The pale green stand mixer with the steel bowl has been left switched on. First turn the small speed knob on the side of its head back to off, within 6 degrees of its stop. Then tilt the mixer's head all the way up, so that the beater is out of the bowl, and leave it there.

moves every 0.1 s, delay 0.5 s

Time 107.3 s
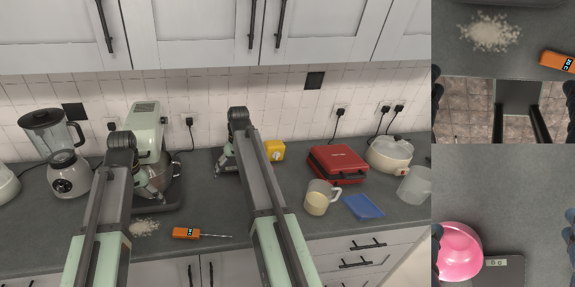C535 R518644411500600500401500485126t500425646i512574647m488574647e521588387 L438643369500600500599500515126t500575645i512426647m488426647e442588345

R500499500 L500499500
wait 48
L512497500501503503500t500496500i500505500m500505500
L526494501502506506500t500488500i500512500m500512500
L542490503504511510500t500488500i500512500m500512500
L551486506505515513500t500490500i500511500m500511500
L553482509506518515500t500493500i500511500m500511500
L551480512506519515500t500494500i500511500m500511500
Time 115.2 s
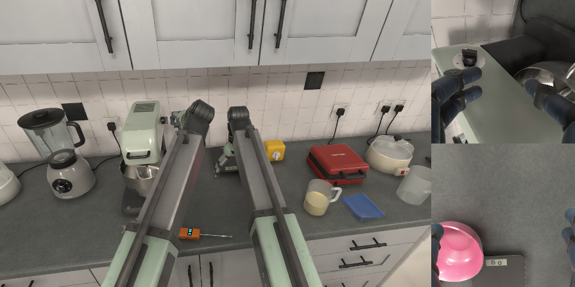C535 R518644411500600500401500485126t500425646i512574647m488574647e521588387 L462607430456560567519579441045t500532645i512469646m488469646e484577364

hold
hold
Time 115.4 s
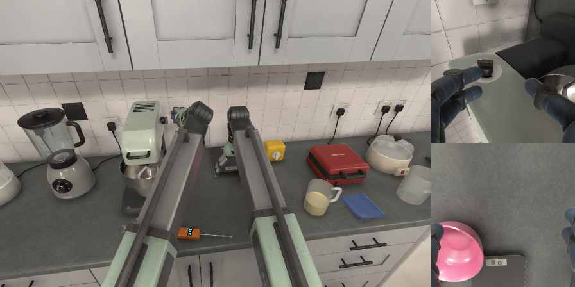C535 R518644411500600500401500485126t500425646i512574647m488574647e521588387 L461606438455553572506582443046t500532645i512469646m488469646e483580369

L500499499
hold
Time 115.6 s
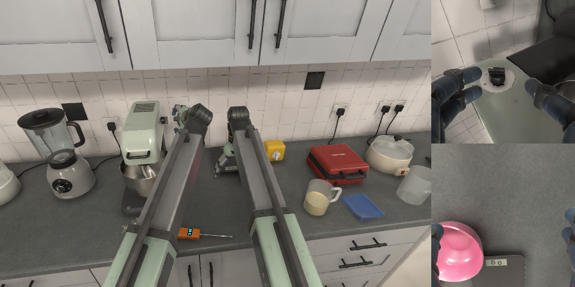C535 R518644411500600500401500485126t500425646i512574647m488574647e521588387 L460606444454548575496583445046t500532645i512469646m488469646e483583373

hold
hold
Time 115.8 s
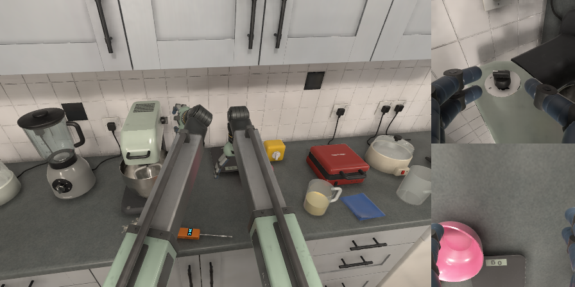C535 R518644411500600500401500485126t500425646i512574647m488574647e521588387 L460606445454546576493584446046t500532645i512469646m488469647e483584375

L500498499
hold
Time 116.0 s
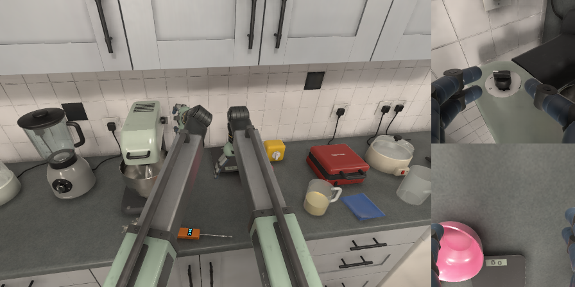C535 R518644411500600500401500485126t500425646i512574647m488574647e521588387 L459607446454546576493584446046t500532645i512469646m488469647e483585375

L500498499
hold
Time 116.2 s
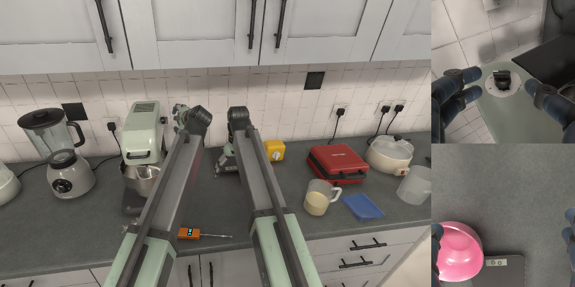C535 R518644411500600500401500485126t500425646i512574647m488574647e521588387 L459607445454546576493584446046t500532645i512469646m488469646e483585375

hold
hold
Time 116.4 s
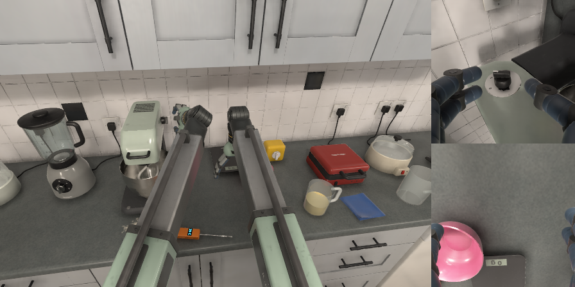C535 R518644411500600500401500485126t500425646i512574647m488574647e521588387 L460607445454546576493584446046t500532645i512469646m488469647e483585375

hold
hold
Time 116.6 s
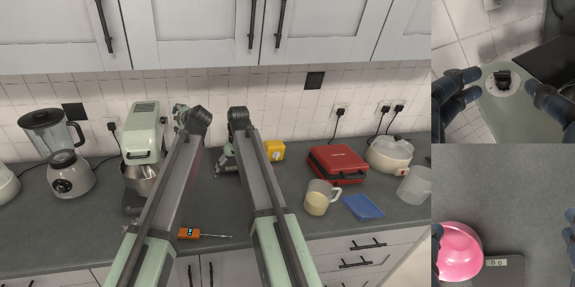C535 R518644411500600500401500485126t500425646i512574647m488574647e521588387 L460606445454546576493584446046t500532645i512469646m488469647e483584375

hold
hold
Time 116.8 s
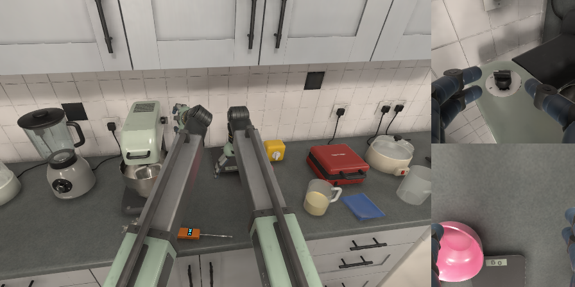C535 R518644411500600500401500485126t500425646i512574647m488574647e521588387 L460606445454546576493584446046t500532645i512469646m488469647e483584375

hold
hold
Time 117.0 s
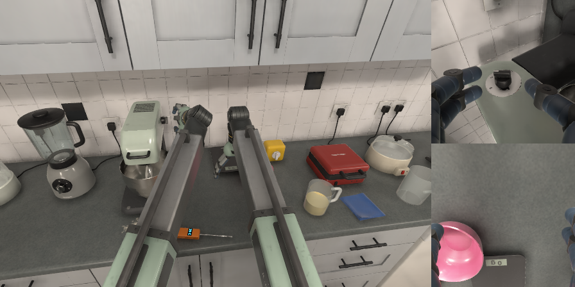C535 R518644411500600500401500485126t500425646i512574647m488574647e521588387 L460606445454546576493584446046t500532645i512469646m488469646e483584375

hold
hold
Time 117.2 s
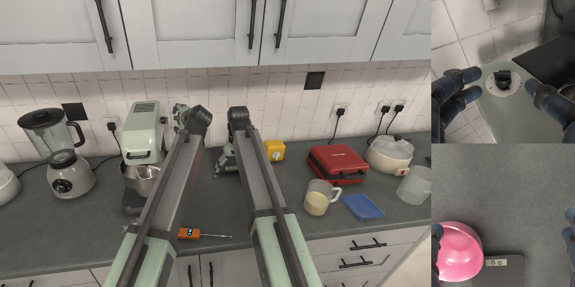C535 R518644411500600500401500485126t500425646i512574647m488574647e521588387 L460606445454546576493584446046t500532645i512469646m488469646e483584375

hold
hold
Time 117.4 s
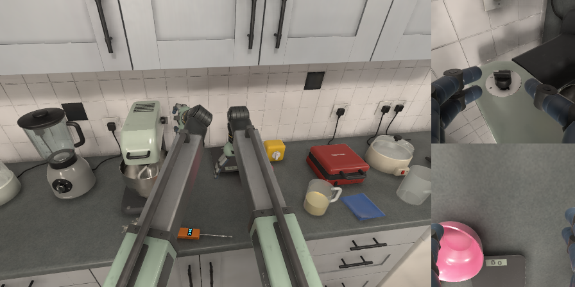C535 R518644411500600500401500485126t500425646i512574647m488574647e521588387 L460606445454546576493584446046t500532645i512469646m488469646e483584375

hold
hold
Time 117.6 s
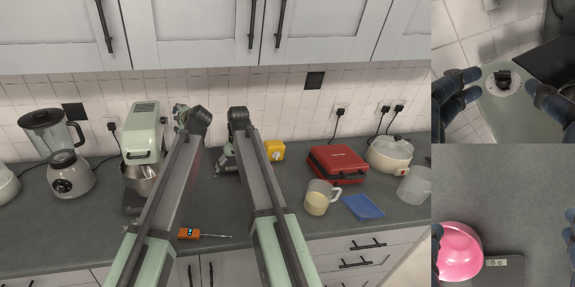C535 R518644411500600500401500485126t500425646i512574647m488574647e521588387 L460606445454546576493584446046t500532645i512469646m488469646e483584375

hold
hold
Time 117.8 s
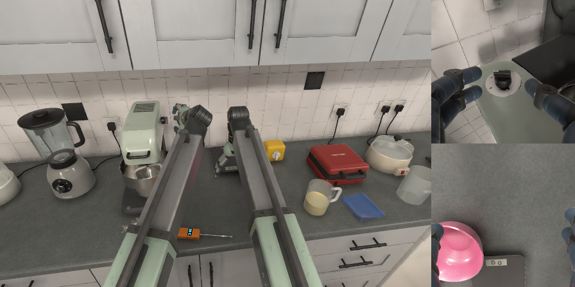C535 R518644411500600500401500485126t500425646i512574647m488574647e521588387 L460606445454546576493584446046t500532645i512469646m488469647e483584375

hold
hold
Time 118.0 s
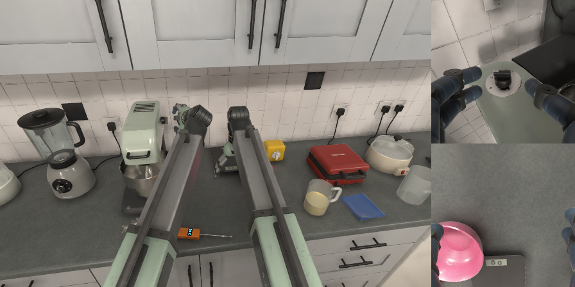C535 R518644411500600500401500485126t500425646i512574647m488574647e521588387 L460606445454546576493584446046t500532645i512469646m488469647e483584375

hold
hold
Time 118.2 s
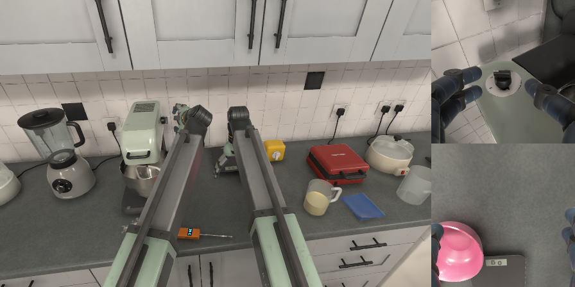C535 R518644411500600500401500485126t500425646i512574647m488574647e521588387 L460606445454546576493584446046t500532645i512469646m488469647e483584375

hold
hold
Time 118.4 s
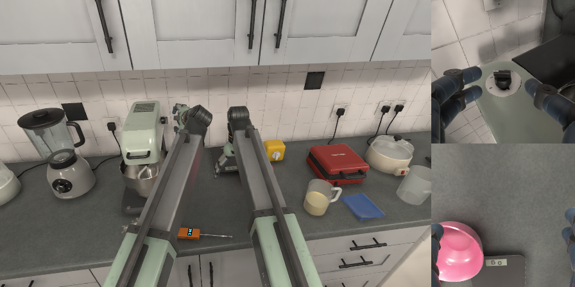C535 R518644411500600500401500485126t500425646i512574647m488574647e521588387 L460606445454546576493584446046t500532645i512469646m488469646e483584375

hold
hold
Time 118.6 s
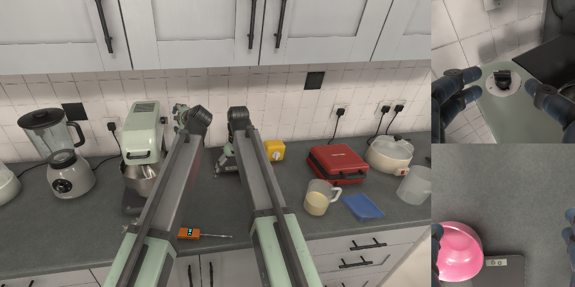C535 R518644411500600500401500485126t500425646i512574647m488574647e521588387 L460606445454546576493584446046t500532645i512469646m488469646e483584375

hold
hold
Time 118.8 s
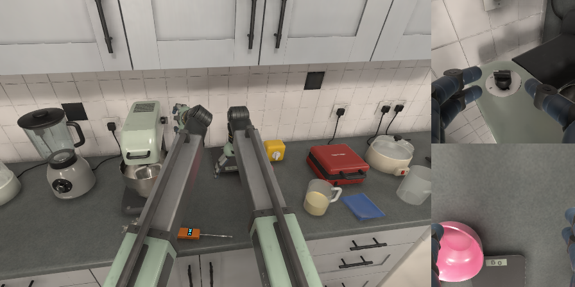C535 R518644411500600500401500485126t500425646i512574647m488574647e521588387 L460606445454546576493584446046t500532645i512469646m488469647e483584375

hold
hold
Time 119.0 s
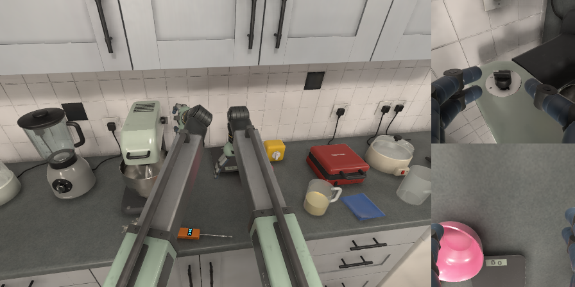C535 R518644411500600500401500485126t500425646i512574647m488574647e521588387 L460606445454546576493584446046t500532645i512469646m488469647e483584375

hold
hold
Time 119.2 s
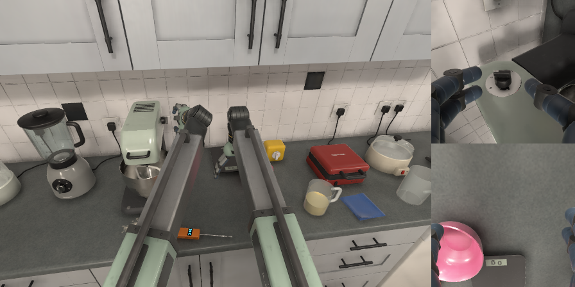C535 R518644411500600500401500485126t500425646i512574647m488574647e521588387 L460606445454546576493584446046t500532645i512469646m488469646e483584375

hold
hold
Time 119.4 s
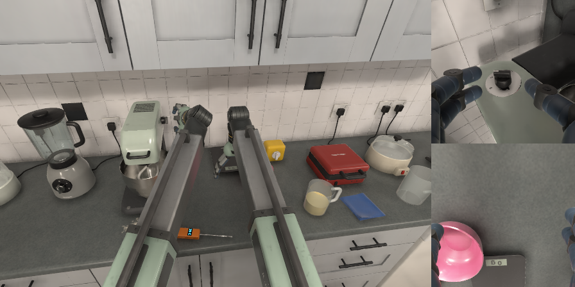C535 R518644411500600500401500485126t500425646i512574647m488574647e521588387 L460606445454546576493584446046t500532645i512469646m488469646e483584375

hold
hold
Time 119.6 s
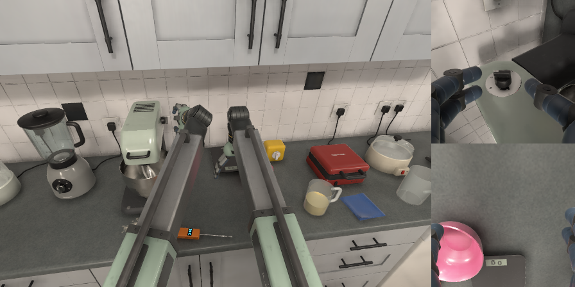C535 R518644411500600500401500485126t500425646i512574647m488574647e521588387 L460606445454546576493584446046t500532645i512469646m488469647e483584375

hold
hold
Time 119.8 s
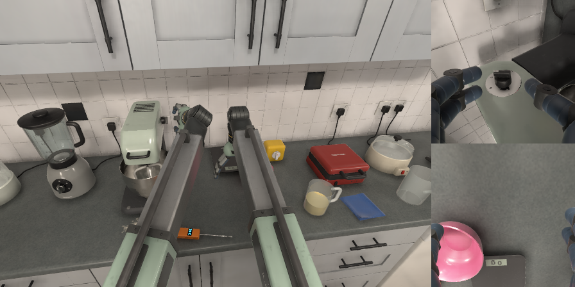C535 R518644411500600500401500485126t500425646i512574647m488574647e521588387 L460606445454546576493584446046t500532645i512469646m488469647e483584375

hold
hold
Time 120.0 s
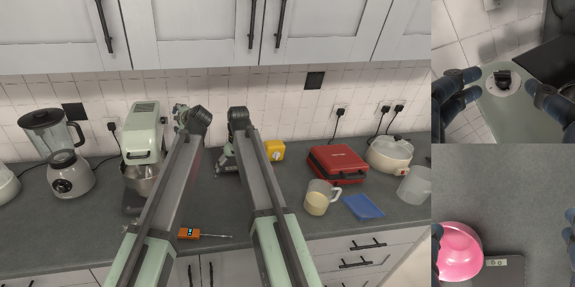C535 R518644411500600500401500485126t500425646i512574647m488574647e521588387 L460606445454546576493584446046t500532645i512469646m488469647e483584375

hold
hold
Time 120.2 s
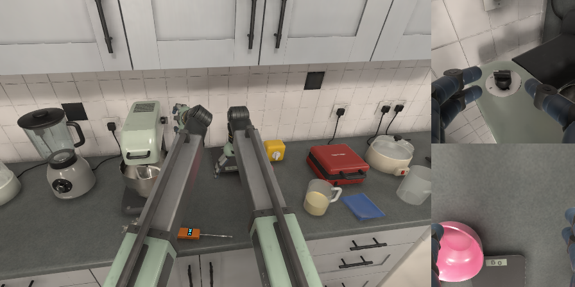C535 R518644411500600500401500485126t500425646i512574647m488574647e521588387 L460606445454546576493584446046t500532645i512469646m488469646e483584375

hold
hold
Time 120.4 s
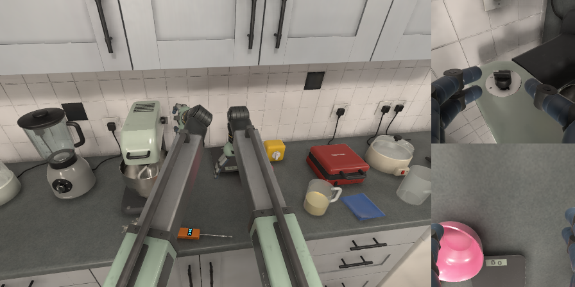C535 R518644411500600500401500485126t500425646i512574647m488574647e521588387 L460606445454546576493584446046t500532645i512469646m488469646e483584375

hold
hold
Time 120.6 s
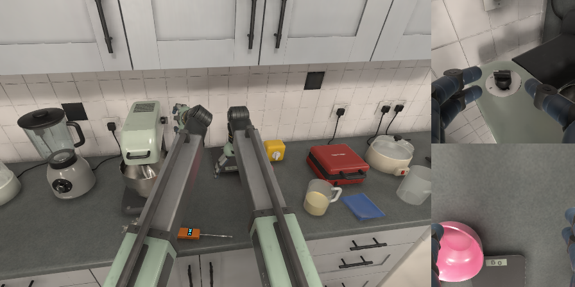C535 R518644411500600500401500485126t500425646i512574647m488574647e521588387 L460606445454546576493584446046t500532645i512469647m488469647e483584375

hold
hold
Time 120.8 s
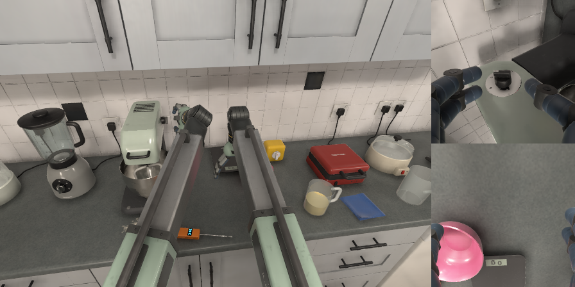C535 R518644411500600500401500485126t500425646i512574647m488574647e521588387 L460606445454546576493584446046t500532645i512469646m488469646e483584375

hold
hold
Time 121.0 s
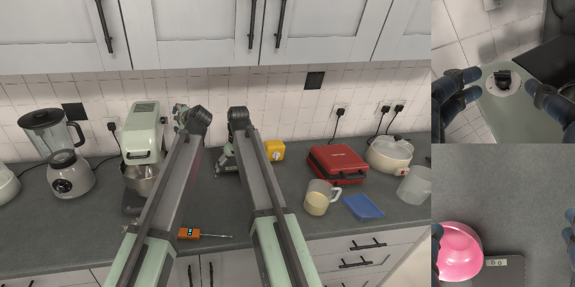C535 R518644411500600500401500485126t500425646i512574647m488574647e521588387 L460606445454546576493584446046t500532645i512469646m488469646e483584375

hold
hold
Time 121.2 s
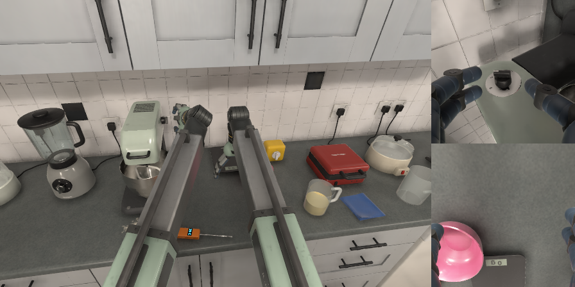C535 R518644411500600500401500485126t500425646i512574647m488574647e521588387 L460606445454546576493584446046t500532645i512469646m488469646e483584375

hold
L493502505501500500500
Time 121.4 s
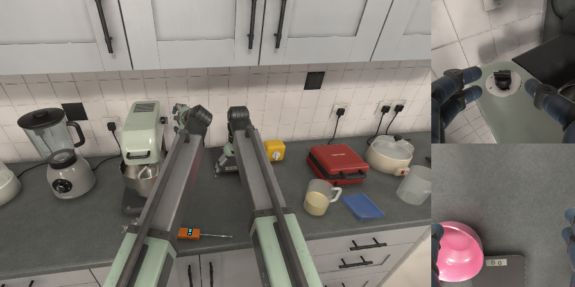C535 R518644411500600500401500485126t500425646i512574647m488574647e521588387 L460606445454546576493584446046t500532645i512469646m488469647e483584375

L486506512
L478510519
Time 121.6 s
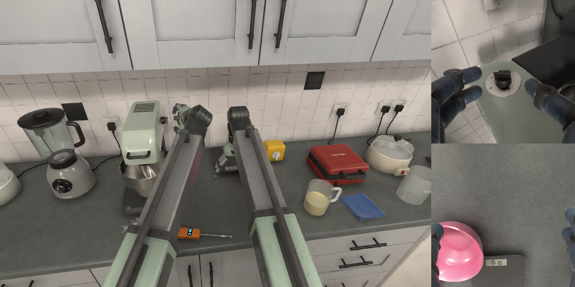C535 R518644411500600500401500485126t500425646i512574647m488574647e521588387 L460606445454546576493584446046t500532645i512469646m488469647e483584375

L473512523501500500500
L471513524
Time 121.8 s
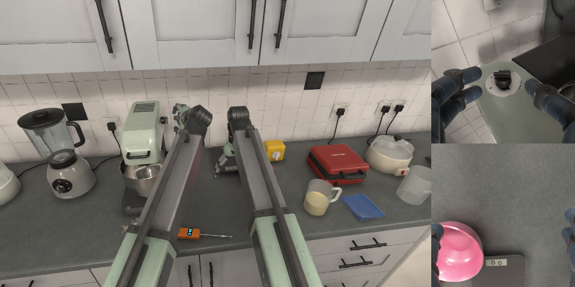C535 R518644411500600500401500485126t500425646i512574647m488574647e521588387 L460606445454546576493584446046t500532645i512469646m488469647e483584375

L473513524
L477512522501500500500
